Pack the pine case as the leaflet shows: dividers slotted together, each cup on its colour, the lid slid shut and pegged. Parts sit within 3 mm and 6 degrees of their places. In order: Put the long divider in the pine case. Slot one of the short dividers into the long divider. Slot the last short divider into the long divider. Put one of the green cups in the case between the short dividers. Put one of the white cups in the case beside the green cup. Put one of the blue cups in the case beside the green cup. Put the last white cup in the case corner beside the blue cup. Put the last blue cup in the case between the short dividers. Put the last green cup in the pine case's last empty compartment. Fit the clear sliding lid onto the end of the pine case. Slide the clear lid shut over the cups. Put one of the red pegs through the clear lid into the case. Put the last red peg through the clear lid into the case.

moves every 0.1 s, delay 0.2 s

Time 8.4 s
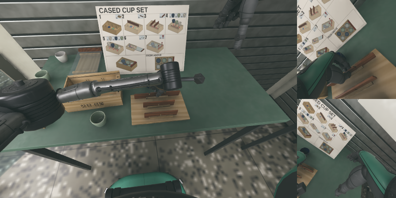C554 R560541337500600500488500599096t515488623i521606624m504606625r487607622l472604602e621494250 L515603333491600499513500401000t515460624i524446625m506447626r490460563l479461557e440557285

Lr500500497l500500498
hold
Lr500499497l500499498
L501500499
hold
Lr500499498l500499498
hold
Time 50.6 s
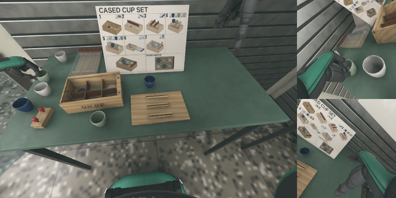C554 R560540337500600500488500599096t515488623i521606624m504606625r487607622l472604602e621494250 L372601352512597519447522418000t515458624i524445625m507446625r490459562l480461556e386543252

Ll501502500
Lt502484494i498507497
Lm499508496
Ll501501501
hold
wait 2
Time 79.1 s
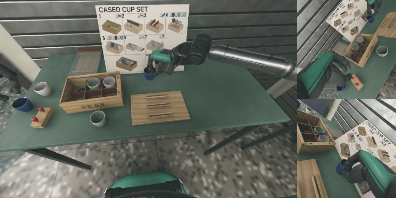C554 R510582347484597516429477566000t515539624i523554625m507554625r491541559l480538554e610538283 L412562297500600500469500405012t515467624i524440625m506440626r490459566l479461559e380530195

R500493500
hold
hold
B500502500
B500509500
L500500500 B499520500
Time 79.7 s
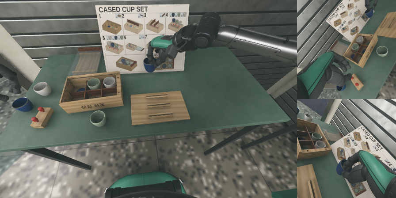C554 R510575347484597516429477566000t515539624i523554625m507554625r491541559l480538554e610536283 L412562297500600500469500405012t515467624i524440625m506440626r490459566l479461559e380530195

B499531500
B498541500
B498549500
B498554500
B498557500
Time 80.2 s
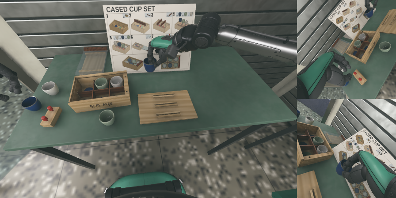C554 R510575347484597516429477566000t515539624i523554625m507554625r491541559l480538554e607536283 L412562297500600500469500405012t515467624i524440625m506440626r490459566l479461559e377530195

B498559500
B498558499
B498555499
B498549500
B498542500
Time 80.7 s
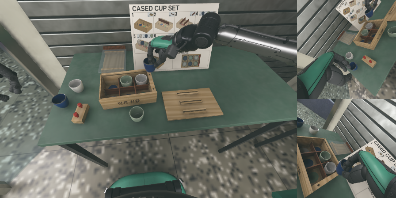C554 R510575347484597516429478566000t515539624i523554625m507554625r491541559l480538554e608536283 L412562297500600500469500405012t515467624i524440625m506440626r490459566l479461559e378530195

B499532500
B499522500
B500512500
hold
hold
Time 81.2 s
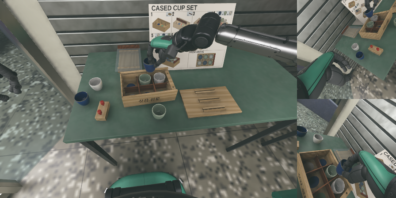C554 R510575347484597516428478566000t515539624i523554625m507554625r491541559l480538554e611536283 L413562297500600500469500405012t515467624i524440625m506440626r490459566l479461559e380530196

hold
hold
hold
hold
hold
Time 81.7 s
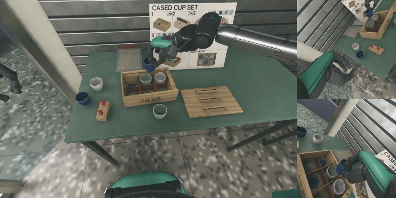C554 R510575347484597516429477566000t515539624i523554625m507554625r491541559l480538554e610536283 L412562297500600500469500405012t515467624i524440625m506440626r490459566l479461559e380530195

hold
R489499499501497501500
R476499497501494502500
R463501496501492502500
R459505495502491502500
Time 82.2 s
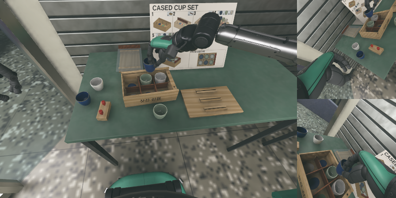C554 R507575346482597516427476564000t515539624i523554625m507554625r491541559l480538554e608537285 L412562297500600500469500405012t515467624i524440625m506440626r490459566l479461559e380530196

R463515496502492502500
R473524496502494502500
R485526498501497502500
R494522499e496507501
R499513500e499502500
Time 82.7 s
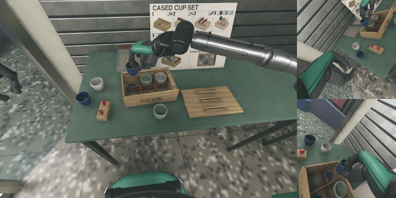C554 R490582344478596516420473554000t516539624i523554625m507554625r491541559l480538554e599543291 L412562297500600500469500405012t515467624i524440625m506440626r490459566l479461559e380530195

hold
hold
hold
R501506498501498501500
R501514496502497502500
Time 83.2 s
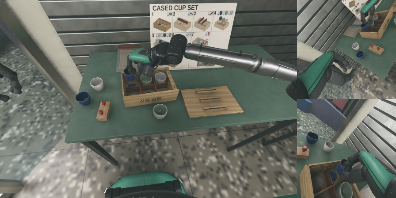C554 R489586344477596516420472554000t516539624i523554625m507554625r491541559l480538554e598543291 L412562297500600500469500405012t515467624i524440625m506440626r490459566l479461559e380530196

R501520497
R501521499
R500519500
R500517499
R500511499
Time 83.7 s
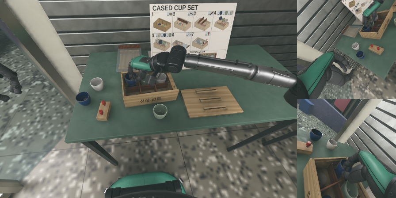C554 R490595344475595517420470551000t516539624i523554625m507554625r491541559l480538554e599548290 L412562297500600500469500405012t515467624i524440625m506440626r490459566l479461559e380530196

R501508500
R500503500
hold
hold
hold
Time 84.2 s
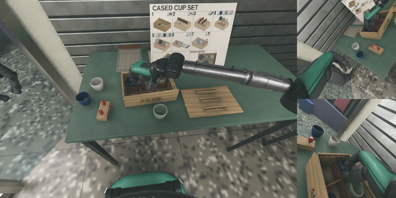C554 R489599343475595517420470551000t516539624i523554625m507554625r491541559l480538554e598550290 L412562297500600500469500405012t515467624i524440625m506440626r490459566l479461559e380530196

Rt501510496i499495498m499495497l499500500
Rt500499500i500499500m500499500l500500501
Ri500501500m500501500l501500500
Rt500499500i500502500m500502500l501500500
Rt500499500i500503500m500502500
Rt500498500i500503500m500503500
Rt500497500i500503500m500503500
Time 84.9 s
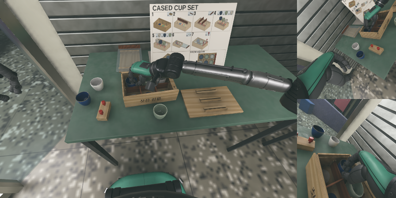C554 R489599343475595517420470551005t516536624i523556625m507556626r491541559l480538554e598549290 L412562297500600500469500405012t515467624i524440625m506440626r490459566l479461559e380530196

hold
hold
hold
R500496500
R500490500
R500482500
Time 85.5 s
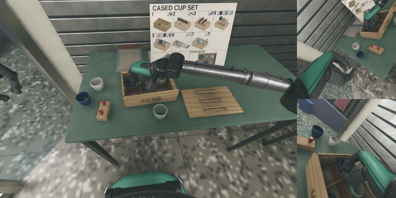C554 R490599344475595517420470551010t515534624i523559625m507559626r491541559l480538554e598549290 L412562297500600500469500405012t515467624i524440625m506440626r490459566l479461559e380530196

R500477500
R500480500t500501500i500501500m500502500r500500502l500500502
R500489500m499501500r500498503l500500503
R500497499t499500500r500498504
Rt500499500r500498503
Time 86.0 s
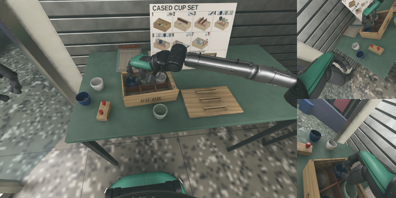C554 R490590344475595517420469551011t515534624i523560625m507560626r491541559l479538555e599546290 L412562297500600500469500405012t515467624i524440625m506440626r490459566l479461559e380530196

Rr500500502l500500501
R500501500499499499500r500500502l500500501
R499505501497497496500
R498510501495496494500r499500502l500501501
R499511501496497495500
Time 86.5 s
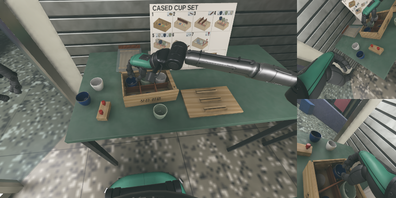C554 R489591344476596515418472550012t515533624i523560625m506560626r491539564l479538558e598545291 L412562297500600500469500405012t515467624i524440625m506440626r490459566l479461559e380530196

R500510500r500501501l500501501e496498503
R501510500500499499500r500501501
R500510500l500500501
R500509500
R500506500
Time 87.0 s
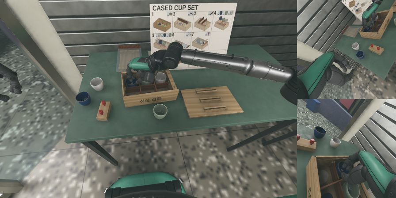C554 R489596344481598511415478548012t515533624i523560625m506560626r490540566l479539559e596545293 L412562297500600500469500405012t515467624i524440625m506440626r490459566l479461559e380530196

hold
R500501499
hold
hold
hold
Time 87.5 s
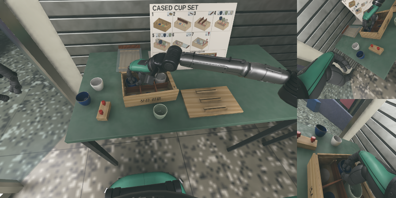C554 R489598343481598511415478548012t515533624i523560625m506560626r490540566l478539560e596546292 L412562297500600500469500405012t515467624i524440625m506440626r490459566l479461559e380530196

R501499500t500504501i500495500m500494500
R502499499
Rt500504500i500495500m500494499
Rt500506500i500494500m500494500
R500500500t500504500m500498500
Rt500508497i500497498m500497498r500500499l501500499
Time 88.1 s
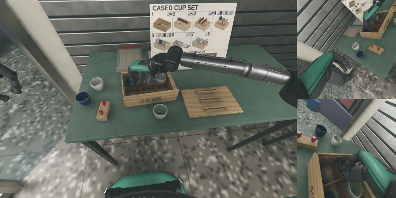C554 R490598343480597511415478548003t515537625i523555626m506554626r490540566l478539560e596546292 L412562297500600500469500405012t515467624i524440625m506440626r490459566l479461559e380530196

Rt501514494i499496497m499495496r500500497l501500497
Rt502518492i498495496m499492495
Rt502516494i498494497r500500497
Ri498492497r500500497l501500497
Rt501515495m500491496
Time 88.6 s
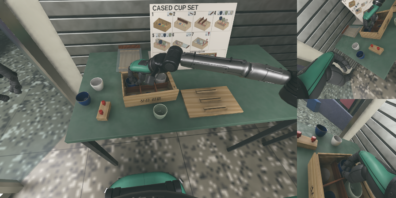C554 R490598343481598511415478548000t515539624i523554625m506554625r490540563l479539557e596546292 L412562297500600500469500405012t515467624i524440625m506440626r490459566l479461559e380530196

Rt501516494r500500497
Rr500500497l500500498
Rt501517493l500500498
Rm498491495r500501497l500501498
Rl501499501
hold
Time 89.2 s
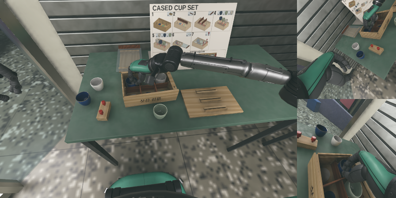C554 R490598343481597511415478548000t516540624i523553625m507553625r490540558l479539553e596546292 L412562297500600500469500405012t515467624i524440625m506440626r490459566l479461559e380530196

hold
hold
hold
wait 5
R500494500500501501500
R500488500501502501500
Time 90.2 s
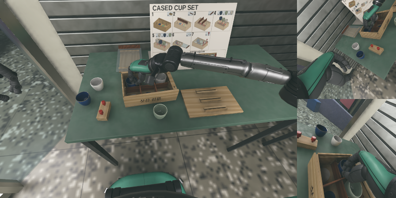C554 R490598343481597511415478548000t516539624i523553625m506553625r491541557l479538554e596546292 L412562297500600500469500405012t515467624i524440625m506440626r490459566l479461559e380530196

R499480501502503502500
R499477501502504503500
R499477501501504503500
R499481501501504502500
R499486501
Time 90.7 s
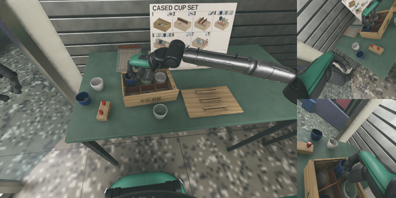C554 R489590344478596514419474552000t516539624i523553625m506553625r491541557l479538554e598544292 L412562297500600500469500405012t515467624i524440625m506440626r490459566l479461559e380530196

R500492500
R500496500
hold
hold
hold
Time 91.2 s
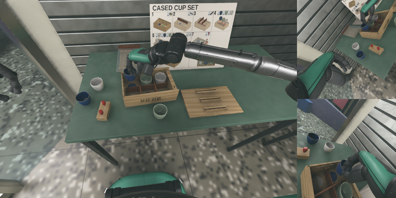C554 R489586344477596515420473554000t516540624i523553625m506553625r491541557l479538554e598543292 L412562297500600500469500405012t515467624i524440625m506440626r490459566l479461559e380530196

R500507499501498500500
R501514499502496499500
R501520499501496499500
R501521500e499505500
R500520499e498505500
R500516499
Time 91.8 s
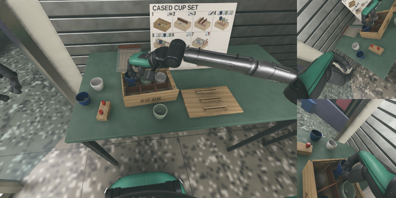C554 R489592344477596515418473550000t516540624i523553625m506553625r491541557l479538554e598545291 L412562297500600500469500405012t515467624i524440625m506440626r490459566l479461559e380530196

R499511500
R500508500
hold
hold
hold
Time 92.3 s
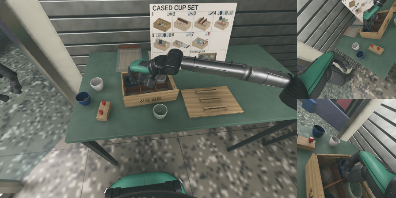C554 R489598344477596515418473550000t516540624i523553625m506553625r491541557l479538554e597547291 L412562297500600500469500405012t515467624i524440625m506440626r490459566l479461559e380530195

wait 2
Rt500509497i499497499m500495498
Rt499500500i500499500m500499500
Rt500499500i500501500m500501500
Rt500499500i500502500m500502500
Rt500499500i500503500m500502500
Rt500498500i500503500m500503500
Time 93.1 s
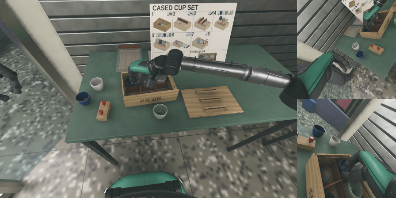C554 R489598344477596515418473550002t516537624i523554625m506554626r491541557l479538554e597547291 L412562297500600500469500405012t515467624i524440625m506440626r490459566l479461559e380530196

Rt500497500i500503500
hold
Ri501502500m500503500r500500503l500500502
Ri501502500
R500496500t500499500l500501504
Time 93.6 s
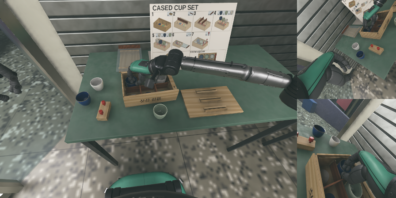C554 R489598344477596515418473550009t515534624i523558625m506558625r491540558l479538554e597547291 L412562297500600500469500405012t515467624i524440625m506440626r490459566l479461559e380530196

R500490500r499500505
R500482500l500501503
R500477500r500500504
R500480500r500500502
R500489500r500500502l500500501
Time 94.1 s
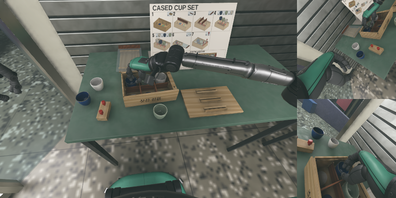C554 R489592344477596515418473550011t515534624i523560625m506560625r490540564l479539559e598545291 L412562297500600500469500405012t515467624i524440625m506440626r490459566l479461559e380530196

hold
hold
hold
R492490500500495500500t500494500i500506501m500506500
R483483501500490500500
R473485503500484499500i500505500
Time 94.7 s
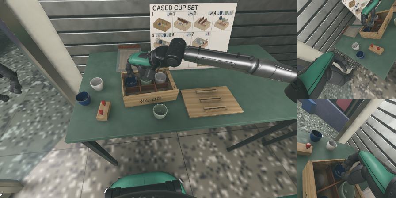C554 R489589344477596515418473550012t515534624i523560625m506560625r490540566l478539560e597543292 L412562297500600500469500405012t515467624i524440625m506440626r490459566l479461559e380530196

R469495504500481498500
R466499504499479499500
R466499503499479499500
R466499503500479499500
R466500503500479499500
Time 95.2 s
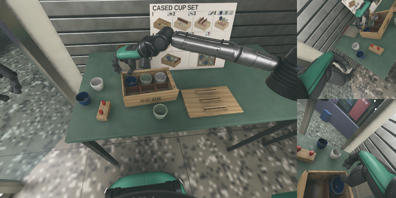C554 R475585345476597507406475523023t515528624i523566625m506566626r490540566l478539560e582543299 L412562297500600500469500405012t515467624i524440625m506440626r490459566l479461559e380530196

R466500503500479499500
R465501503500480499500
R466504503500480499500
R468509503500481499500
R478517502500486499500e446493493
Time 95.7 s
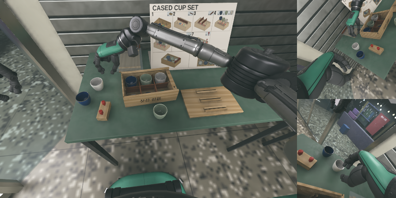C554 R457585346477597497404476488023t515528624i523566625m506566626r490540566l478539560e554546302 L412562297500600500469500405012t515467624i524440625m506440626r490459566l479461559e380530196

R488523501501492499500e464495493
R497518503
hold
R501501501
hold
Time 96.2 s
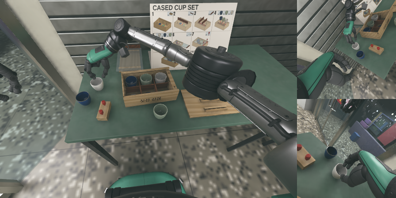C554 R449593346479597493407478471023t515528624i523566625m506566626r490540566l478539560e537544299 L412562297500600500468500405012t515467624i524440625m506440626r490459566l479461559e380530195

R500500500
R500503500t500505500i500496500m500494500
R501510500
R502515500i500496500e498502499
R502518500t500504500i500496500m500494499
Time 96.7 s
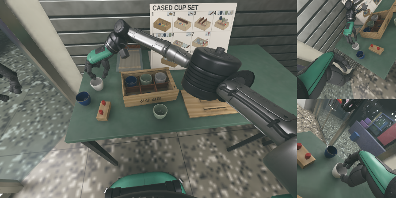C554 R449594346479597494407478472019t515530624i523564625m506563626r490540566l478539560e537545299 L412562297500600500469500405012t515467624i524440625m506440626r490459566l479461559e380530196

R502514500t499504500i500496500m500494500
R501508499i500496500
Rt500504500i500496500m500495500
Rt500504500i500496500m500495500
Rt501500500i500495500m500499499
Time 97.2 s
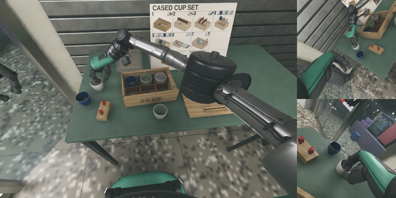C554 R450600346479597494407478472006t515536624i523558625m506555626r490540566l478539560e536547298 L412562297500600500469500405012t515467624i524440625m506440626r490459566l479461559e380530196

Rt500503499i500499500m500498499
Rt501512496i499496498m499495497r500500498l500500498
R500500500t502520493i498494497m499491496r500500497l501500497
Rt502516494m499492496
Rr500500497l501501497
